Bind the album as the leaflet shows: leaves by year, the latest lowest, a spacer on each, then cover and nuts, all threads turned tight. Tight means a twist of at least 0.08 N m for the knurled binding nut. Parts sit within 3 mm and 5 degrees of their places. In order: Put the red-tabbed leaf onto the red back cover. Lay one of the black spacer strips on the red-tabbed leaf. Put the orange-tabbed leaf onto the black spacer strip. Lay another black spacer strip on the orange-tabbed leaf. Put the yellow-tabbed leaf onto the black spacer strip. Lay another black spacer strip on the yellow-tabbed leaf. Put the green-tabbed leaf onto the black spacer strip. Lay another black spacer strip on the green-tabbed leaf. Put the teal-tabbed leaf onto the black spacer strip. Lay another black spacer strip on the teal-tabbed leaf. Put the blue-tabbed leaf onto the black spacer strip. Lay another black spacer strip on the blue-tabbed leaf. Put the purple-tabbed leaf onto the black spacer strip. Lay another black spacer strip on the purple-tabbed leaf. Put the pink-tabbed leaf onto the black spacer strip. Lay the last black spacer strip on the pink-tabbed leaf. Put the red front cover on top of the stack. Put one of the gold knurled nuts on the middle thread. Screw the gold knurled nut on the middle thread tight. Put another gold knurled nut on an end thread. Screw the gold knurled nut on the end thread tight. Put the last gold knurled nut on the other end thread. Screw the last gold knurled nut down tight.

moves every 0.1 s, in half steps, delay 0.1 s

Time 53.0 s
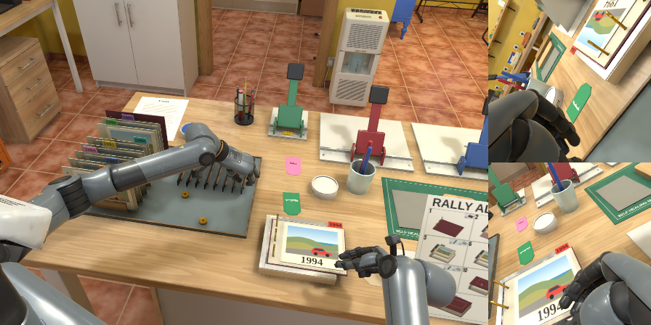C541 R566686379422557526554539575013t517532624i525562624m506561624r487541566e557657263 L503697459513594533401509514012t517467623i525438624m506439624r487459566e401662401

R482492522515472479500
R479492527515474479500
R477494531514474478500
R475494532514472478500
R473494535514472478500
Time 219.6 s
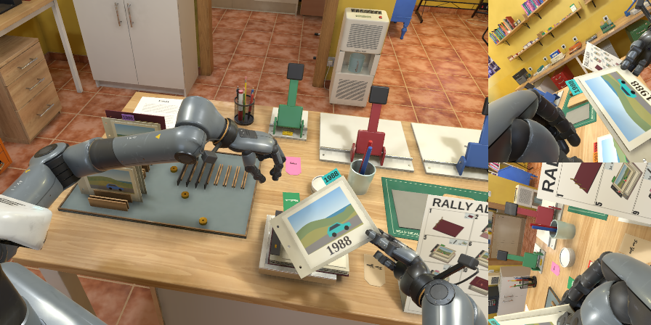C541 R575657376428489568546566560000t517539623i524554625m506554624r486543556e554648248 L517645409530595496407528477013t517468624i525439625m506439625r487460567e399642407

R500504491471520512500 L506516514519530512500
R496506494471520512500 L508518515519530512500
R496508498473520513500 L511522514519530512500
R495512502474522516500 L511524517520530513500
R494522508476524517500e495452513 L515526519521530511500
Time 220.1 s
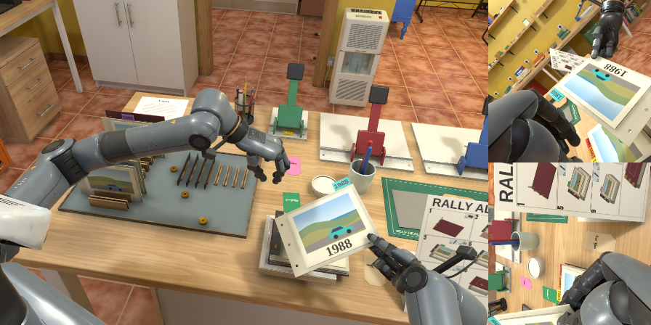C541 R576659374443504582545585527000t517539623i524554625m506554624r486543556e553626246 L519650413519598507402518512013t517468624i525439625m506439625r487460567e405639406

R492532516479526519500e504490513 L515530519520530510500
R493542528486526522500 L516532522520530510500
R490554537493526523500 L518534523521530511500
R485562542497524523500 L519536521521528511500
R485562537499520520500 L517534520520526510500
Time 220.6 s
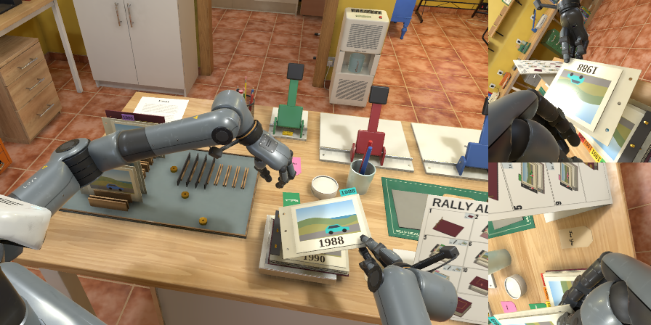C541 R575669380462509592531595504000t517539623i524554625m506554624r486543556e555627250 L523658420513597522409503542013t517468624i525439625m506439625r487460567e414637404

R488556528500514513500 L511526517516520508500
R494544517501510507500 L508516511509512505500
R497530505500506504500
R500516500 L499500502502502501500
R500506500
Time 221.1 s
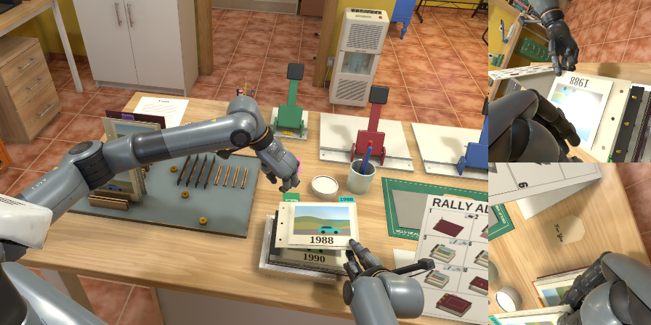C541 R573682387473505596521598500000t517539623i524554625m506554624r486543556e557639255 L526665424512595530417493555013t517468624i525439625m506439625r487460567e420637402

L498500499
hold
L500500500
R498500499
R494502499497500501500
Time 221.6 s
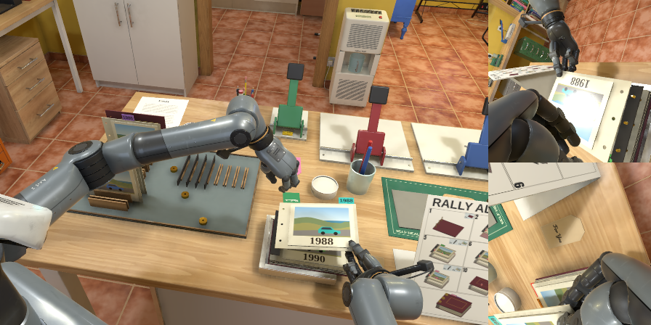C541 R573683387473505596521598500000t517539623i524554625m506554624r486543556e557640255 L526665424512594531417492555013t517468624i525439625m506439625r487460567e420637402

R490504502494500499500
R489506503494502499500
R490510502496502500500
R493512501
R497514501
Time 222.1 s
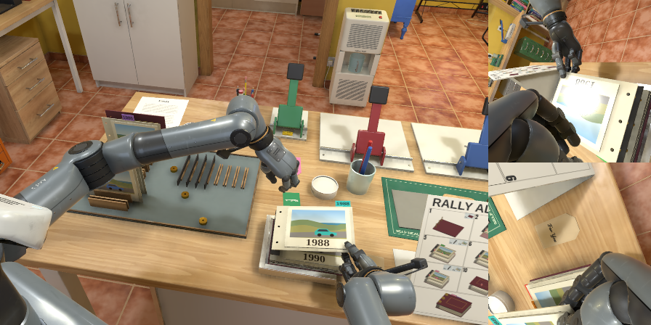C541 R571685387474510596521598496000t517539623i524554625m506554624r486543556e557640255 L526665424512594531417492555013t517468624i525439625m506439625r487460567e420637402

R500514500
R501514498
R501514498
R500514500
R500510500
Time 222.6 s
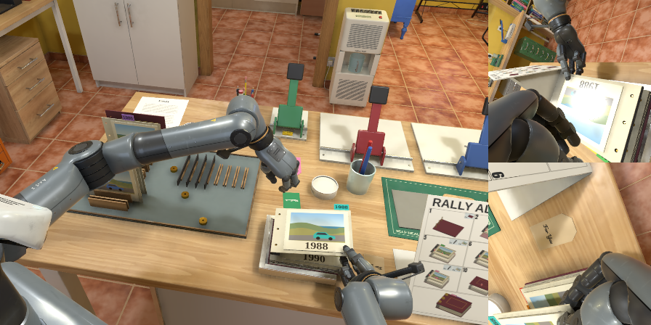C541 R571689387474510596521598496000t517539623i524554625m506554624r486543556e557642256 L526665424512594531417492555013t517468624i525439625m506439625r487460567e420637402

hold
hold
hold
R498500499500500496500 L489506508500494500500
R497500501500500491500 L477516519499490497500
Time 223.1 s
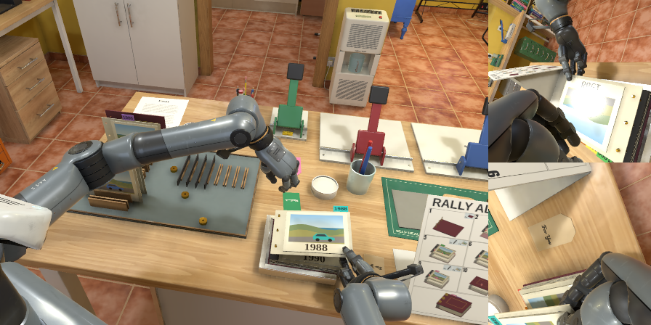C541 R571690387474510596521598496000t517539623i524554625m506554624r486543556e557643256 L526665424512594531417492555013t517468624i525439625m506439625r487460567e420637402

R497502501498500490500 L454530537497482496500
R495502502498500490500t504524490i499485494m500490495 L438538551498476495500
R496498500t501509497i500495498m500497498 L428546557499474493500
R498496499t500499500i500501500m500501500 L425552558500474491500e412530509
R500494500t500499500i500501500m500501500 L424552556500476491500
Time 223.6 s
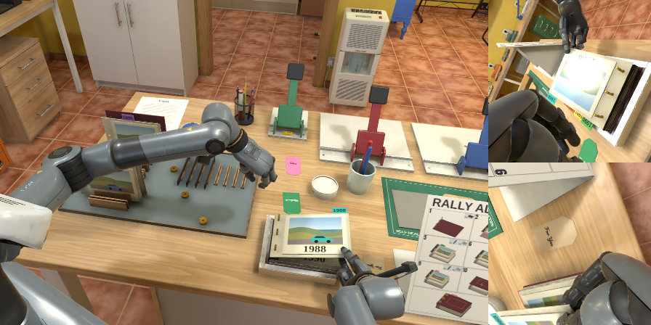C541 R570691387474513596528596495000t517538623i524555625m506554624r486543556e557643256 L511675436509594532407497537013t517468624i525439625m506439625r487460567e406643406

R498494499499500502500t500499500i500501500m500502500 L422552555500478491500
R498502499492502503500t500499500i500502500m500502500 L420546555498484490500
R501510498484502505500t500495499i501507499m500506499r500499502 L414544557497486492500
R502518496475504510500t500495500i501507499m500505500r500499505 L415540555497488492500
R500522491472506510500t500497500i500504499r500499505 L417542556496490494500
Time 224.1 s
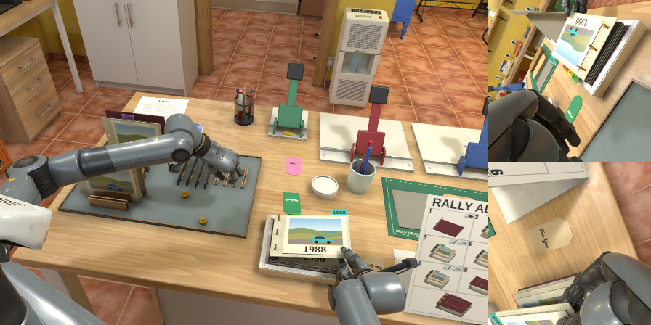C541 R570692387475520595525596486010t517534623i525561625m506560624r487542557e558643257 L489688451511594533402505520013t517468624i525439625m506439625r487460567e384651405

R497520480479504505500i500500499r500499505 L422544556497490496500
R496516473489502503500i500498500r500499505 L431546552497490496500
R497510471r500499504 L454540537
R497504476r500499503 L478530520498498499500
R497494476 L494518508
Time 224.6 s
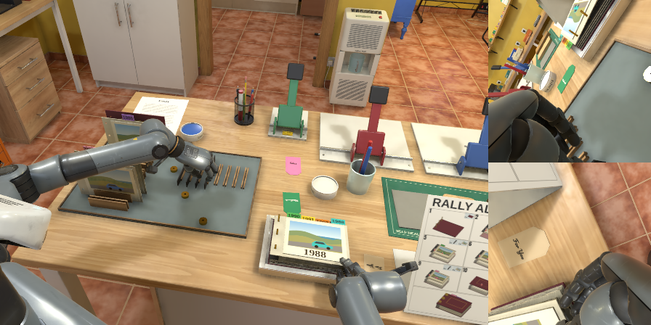C541 R569696381477531592520594474014t517532623i525562625m506562624r487541565e558641257 L472698464513594532401509513013t517468624i525439625m506439625r487460567e372655401

R497476476
R496450478502494496500
R497432485504488493500
R500446496505480489500
R502472505509470487500
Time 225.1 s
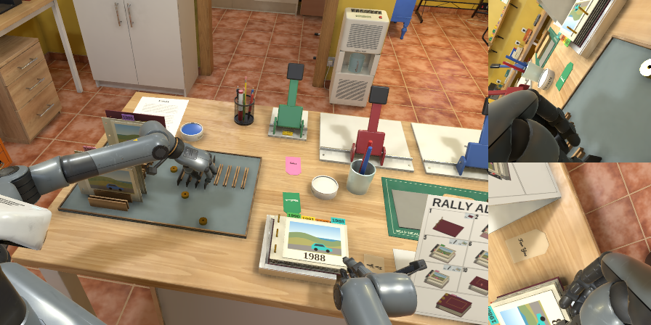C541 R568685376473530591525594477013t517532623i525562625m506562624r487540566e556630252 L471700464513594532401509513013t517468624i525439625m506439625r487460567e373656401

R506490510510466485500 L502500501
R505498512510468485500e504512509
R503500513512468486500e506520510 Le497494501
R503502513513466484500
R503504511511468483500
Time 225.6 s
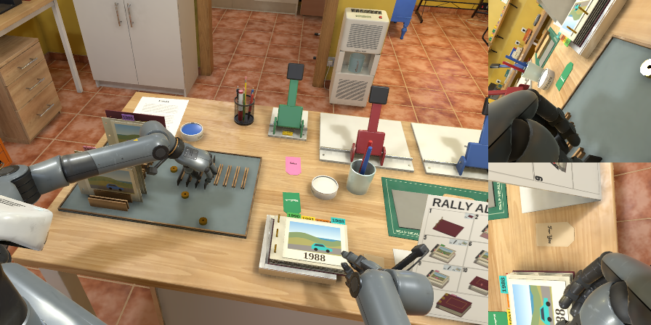C541 R568683379450527582542590496013t517532623i525562625m506562624r487540566e557632253 L471700464513594532401509513013t517468624i525439625m506439625r487460567e372655401

R503502511511468483500
R503500511511468483500
R502500510512470481500
R502500510512470481500
R500500509512470481500
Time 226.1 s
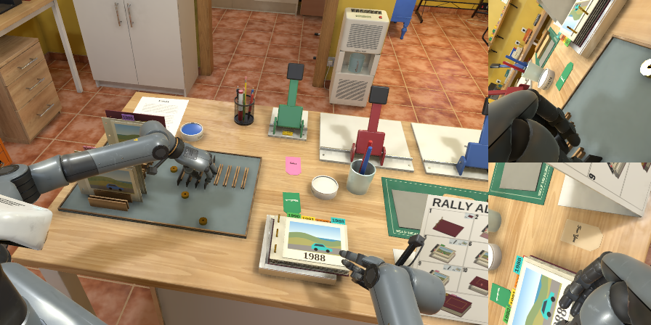C541 R569684381432530567555581520013t517532623i525562625m506562624r487540566e558640257 L471700464513594532401509513013t517468624i525439625m506439625r487460567e372655401

R500498509512470481500
R501498507515470480500
R500496504515470480500
R498496504513470480500
R498494504513472480500
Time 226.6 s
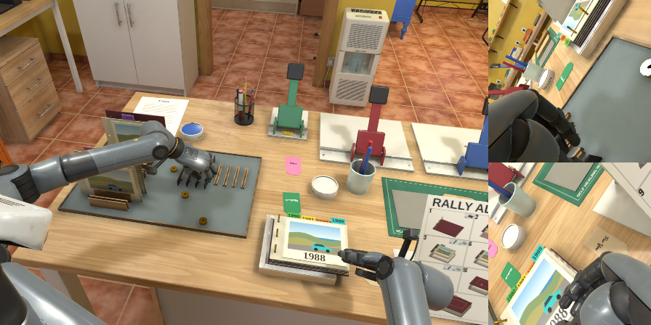C541 R568684382421536550559567545013t517532623i525562625m506562624r487540566e558647261 L471700464512594532401509513013t517468624i525439625m506439625r487460567e372655401

R497494505515472480500
R495494504515472480500
R495496504513472480500
R492496507514472478500
R490494511514472478500
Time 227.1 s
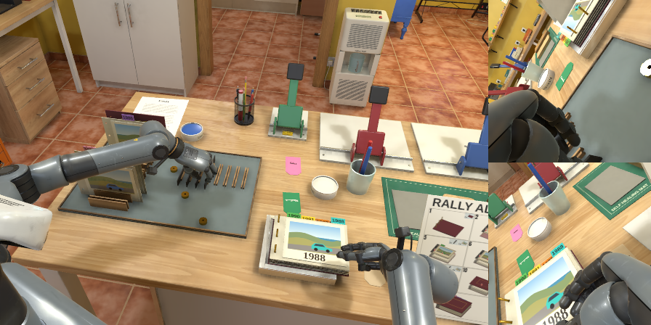C541 R567683383418547533555548568013t517532623i525562625m506562624r487540566e559651265 L471700464512594532401509513013t517468624i525439625m506439625r487460567e372655401

R487496511514474478500
R486496513514474478500
R483496516514474478500
R480498517514474478500
R477498518513474475500e502500521
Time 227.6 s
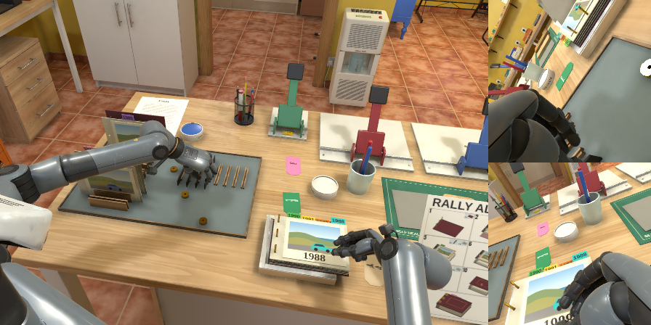C541 R563683386423561520544528585013t517532623i525562625m506562624r487540566e559655270 L471700464512594532401509513013t517468624i525439625m506439625r487460567e372655401

R477498519513474475500
R475498523515474476500
R472500524515476476500
R472500524512476477500
R472500524511478479500
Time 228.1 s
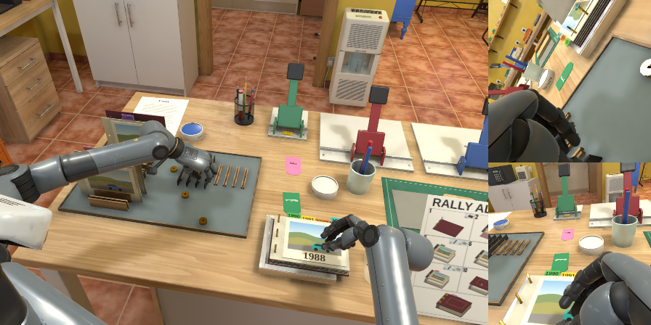C541 R557683392436576511526508596013t517532623i525562625m506562624r487540566e559656276 L471700464512594532401509513013t517468624i525439625m506439625r487460567e372655401

R479500519509484482500
R485500512505490489500
R495498506503496495500
R499500502
hold
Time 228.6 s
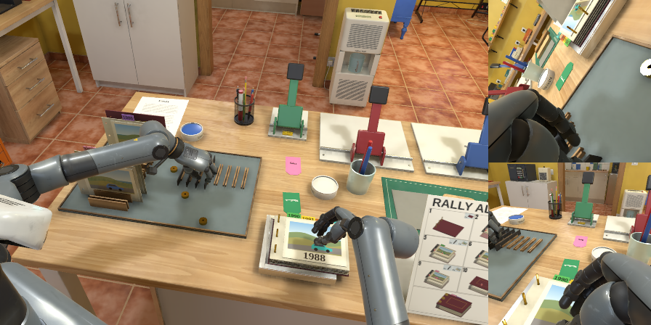C541 R553683396444582508516500599013t517532623i525562625m506562624r487540566e559657280 L471700464512594532401509513013t517468624i525439625m506439625r487460567e372655401

hold
L501508503
L503520508
L505532512501500498500
L504536513
L503532511
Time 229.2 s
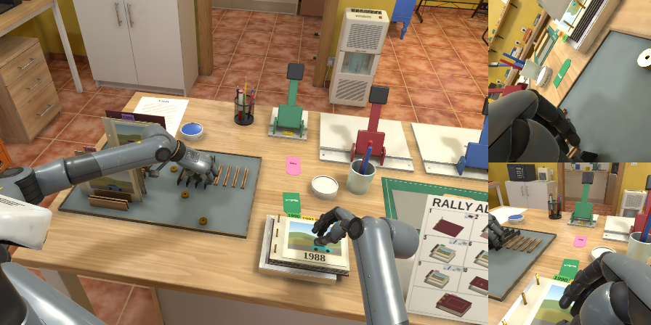C541 R553683396444582509516500599013t517532623i525562625m506562624r487540566e559657280 L472705466513594532401510513013t517468624i525439625m506439625r487460567e374657401

L503524508
L502512505
hold
hold
Lt500496500i500504500m500503500
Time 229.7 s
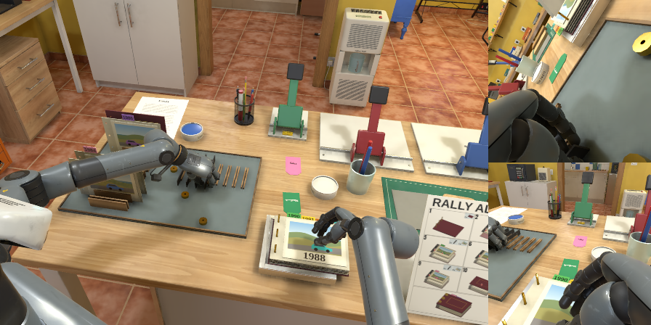C541 R553683396444582509516500599013t517532623i525562625m506562624r487540566e559657280 L472709468513594532401510512013t517468624i525439625m506439625r487460567e377659401

Lt500494500i499506500m500505500
Lt500494500i499506500m500505500
Lt500494500i499506500m500505500
Lt500495500i500505500m500505500
Lt501493497i500504498m500503498
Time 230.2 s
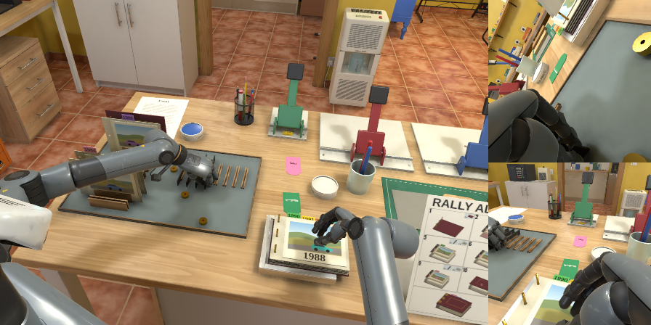C541 R553683396444582509516501599013t517532623i525562625m506562624r487540566e559657280 L472709468513594532401510512001t516462625i524445626m506445625r487460567e377659401

R498500499502498501500t500497500i500503500m500503500 Lt503480491i499509495m500507495r500500498
R495496504504496500500t500491500i501509500m500509500 L500496500t505469484i499515492m500512492r500500497
R491490509508492497500t500489500i501511500m500511500 L500486500t505468483i499516492m500514492
R481482515515486497500 L500470500t505469484r500500497
R474476520521480498500 L502454496r500500497
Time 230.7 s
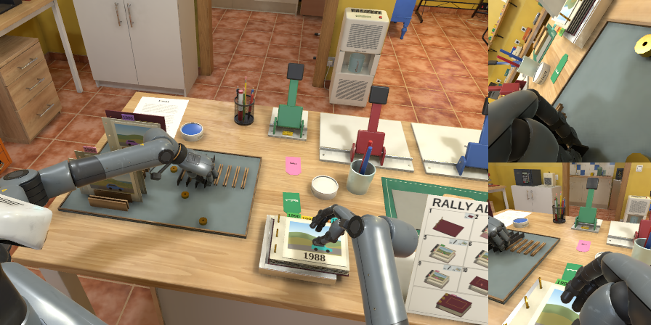C541 R552682397444582510511496599031t517523623i526571625m506571624r487540566e558658281 L472707468513594532401510512000t516459623i524446624m506445624r487460564e376658401

R471474526526476498500 L506442488497502496500i499517492r500500497
R471474526529474497500 L515434476496504491500r500500497
R472476524527476496500 L531448453492508480500
R473476522527476496500 L547466430490512472500r500499497e482510491
R476478521527476496500 L553476419487514469500e486522488
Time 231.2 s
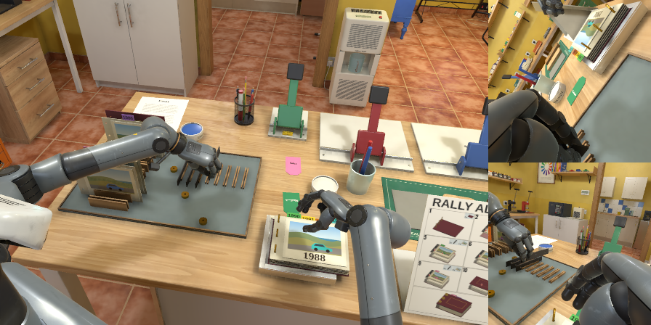C541 R545676403444581516491474596036t517521623i526573625m506573624r487540566e556663287 L476694462522593529403518515000t516459623i524446624m506445624r487460560e374655401

R478480520527476496500 L555478418488514467500e490528488
R479482519529476497500 L555478418490514468500r500499499
R480484517530476495500 L555474420492516467500
R481484515528476494500 L555470420492516467500
R480482517525476495500 L554468422494516468500
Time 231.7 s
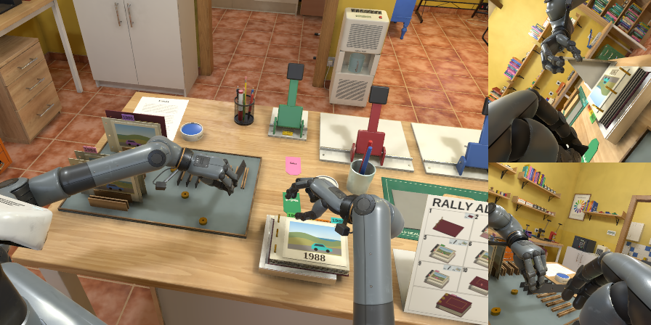C541 R538670409443578525466450580036t517521623i526573625m506573624r487540566e553667296 L494686438554583515417550526000t516459623i524446624m506445624r487458557e372663398

R479480519527476496500 L550464420494516468500
R477480519528476494500 L546460420494516468500
R476480521528476494500 L538458421493516470500
R476478521527476496500 L531460426494516472500
R476480521525478495500 L527476448497512480500e521528486
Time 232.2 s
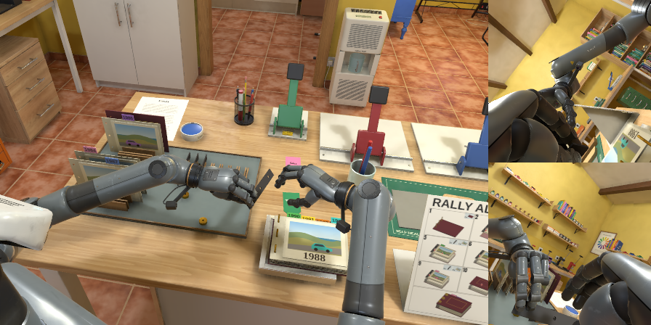C541 R532665415441574531447435554036t517521623i526573625m506573624r487540566e549668307 L507675416577564502439572533000t516459623i524446624m506445624r487458557e376674394

R473484522525480495500 L524494472499506488500e519514494
R477492519518484496500 L515502488e513508496
R482500513511490497500 Le505504498
R490500506 L500500500
hold
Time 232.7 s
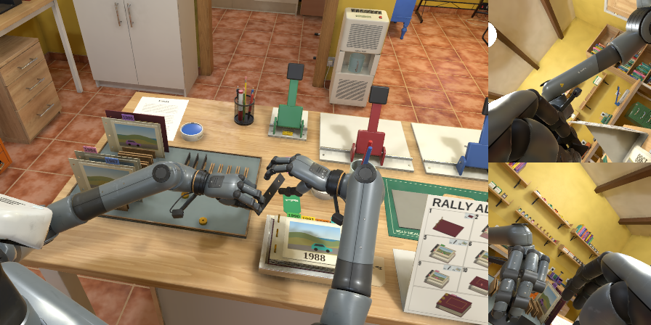C541 R526662420439571534438430534036t517521623i526573625m506573624r487540566e544665317 L511673411581558498446577534000t516459623i524446624m506445624r487458557e380679392

hold
hold
R505508496502500501500
R508518493505502503500
R509528491507504504500
R505534491507504504500
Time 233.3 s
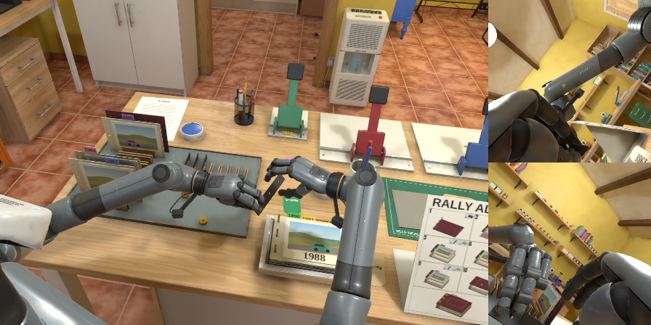C541 R527664419438570536439429534036t517521623i526573625m506573624r487540566e544667316 L511673411581558498446577534000t516459623i524446624m506445624r487458557e380679392

R491534500e497516492
R481530511
R479522514
R484516510
R491508504
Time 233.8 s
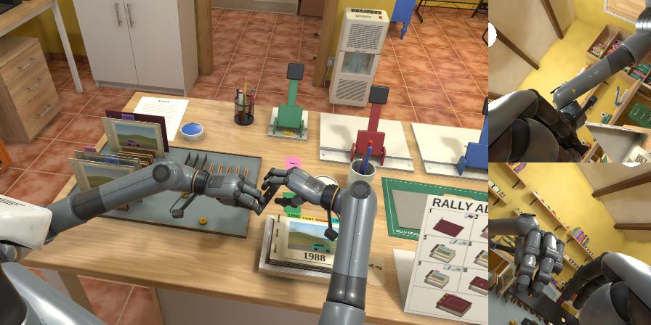C541 R525672420438568539440427532036t517520623i526573625m506573624r487540566e542671315 L511673411581558498446577534000t516459623i524446624m506445624r487458557e380679392

hold
hold
Rt500503500i500498500m500497500 Lt506470485r500499499
Rt500505500i500495500m500495500
Rm500495500
Rt500504500i500495500m500495500
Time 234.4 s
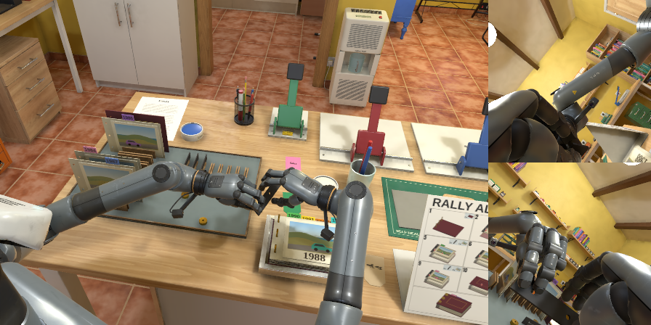C541 R523673421438568539440427532031t517523623i526571625m506571624r487540566e542672315 L511673411581558498446577534000t516459623i524446624m506446624r486457556e380679392

Rt500503500i500495500m500495500
Rt500503500i500495500m500495500
Rt500503500i500495500m500495500
Rt500499500i500499500m500499500
Rt500504499i500499499m500499499
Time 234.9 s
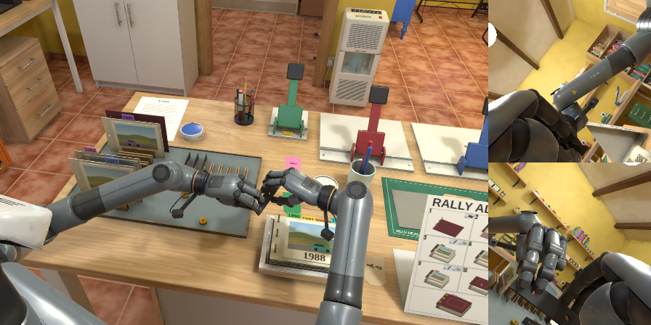C541 R523673421438568539440427532021t517526624i525564625m506564625r487540566e542672315 L511673411581558498446577534000t516459623i524446624m506446624r486457556e380679392

Rt501509498i500497499m500497498r500500497
Rt501510498
Ri500496499m500496499r500500497
Ri500495499m500495499r500500497
Rr500500497
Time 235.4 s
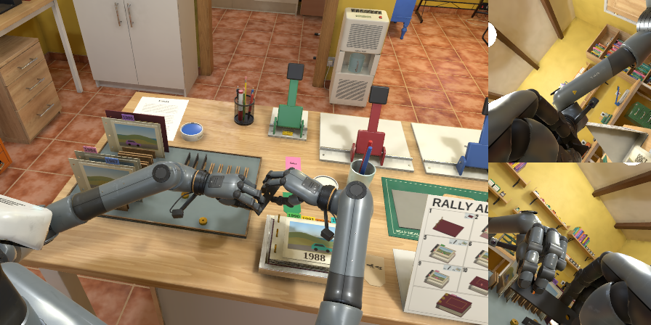C541 R523673421438568539440427532020t517528623i525564625m506564624r487540563e542672315 L511673411581558498446577535000t516459623i524446624m506446624r486457556e380679392

Rr500500497
Lt504477490i499513495m500511495
Rr500501497 Lt501492497i500505498m500504498
Lt500501500i500499500m500499500
Lt500501500i500499500
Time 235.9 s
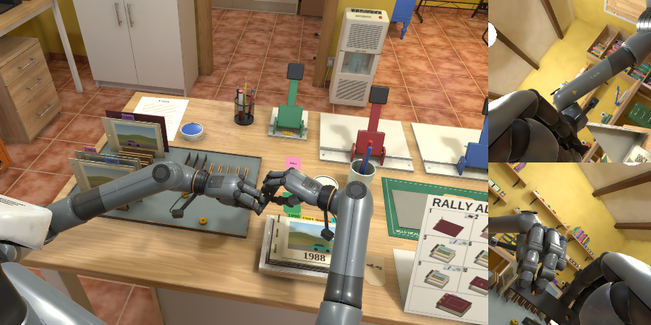C541 R523673421438568539440427532020t517527623i525564625m506564625r487541559e542672315 L511673411581558498446577534000t516460623i524445625m506445624r486457556e380679392

Rr500501499 Lt500501500i500498500m500498500
Lt500502500i500498500m500498500
Lt500506500i501495500m500495500r500501502
Lm500495500r500502506
Lm500497500r500503506
Lr500502506
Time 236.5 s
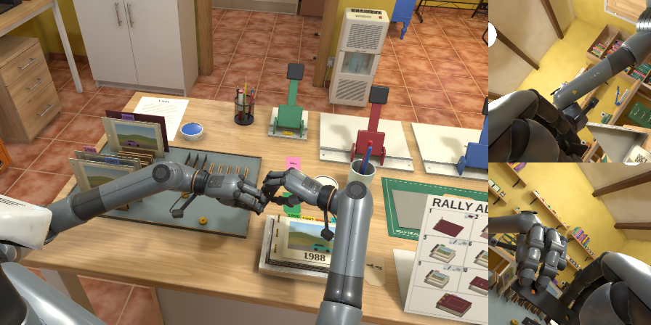C541 R523673421438568539440427532020t517527623i525564625m506563625r487542557e542672315 L511673411581558498446577535010t516466623i525440625m506440624r487458558e380679392

Lr500501505
hold
hold
Lr500500501
hold
hold
